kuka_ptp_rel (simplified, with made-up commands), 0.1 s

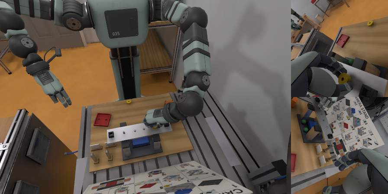R joints 161 64 22 128 41 -5 -64, 437 -267 222, 0 -1 -100, 86 51 -1, 44, tips 12 11 105, 20 68 106, 6 68 105, -8 34 55. L joints 105 5 27 50 -20 -69 -93, 566 52 138, 0 1 -100, 44 90 0, 18, tips 13 -24 104, 20 -53 105, 5 -55 105, -9 -36 48. Torso joints 747. Base. Camera 844 -40 635, -65 13 -75, 20 98 0

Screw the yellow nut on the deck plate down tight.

R: PTP_REL {A1 -0.09, A2 -0.02, A3 0.00, A4 -0.10, A5 -0.06, A6 -0.03, A7 -0.06}
R: GRIP(44.6)
L: PTP_REL {A1 0.83, A2 0.28, A3 -0.39, A4 1.84, A5 0.32, A6 2.05, A7 0.87}
L: GRIP(19.7)
